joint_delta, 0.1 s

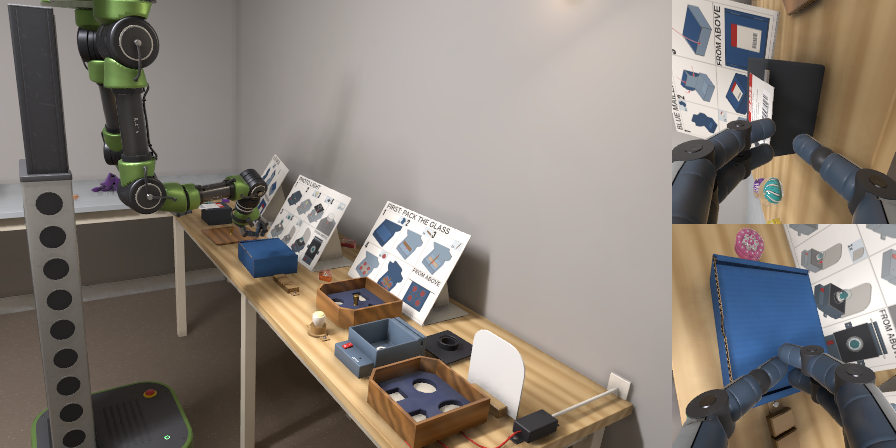R joints -10 -3 98 27 -96 6, 500 -49 153, 55 42 -72, 83 -19 53, 0, tips 0 -6 146, 12 4 147, -12 10 147. L joints 65 13 56 30 -60 -78, 445 604 75, 93 -1 -37, -37 0 -93, 14, tips 0 16 146, 12 -15 147, -12 -15 147. Torso joints 758. Base. Camera -154 -1625 714, 50 82 -29, 86 -51 6

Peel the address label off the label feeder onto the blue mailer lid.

R500500500500500500501t500502499i500499500m500495500 L497501499500501503501t500500500i500500500m500500500 B500500500
